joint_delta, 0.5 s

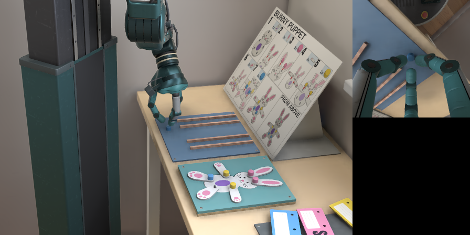R joints -114 5 68 -21 -107 -32, 15 238 37, 0 0 -100, -83 56 0, 17, tips 0 -17 153, 14 8 152, -14 8 153. Torso joints 835. Base. Camera 722 -1007 831, -42 77 -48, 87 49 3

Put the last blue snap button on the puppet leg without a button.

R503512447503540512501t500500500i501501501m499500500 B500500500
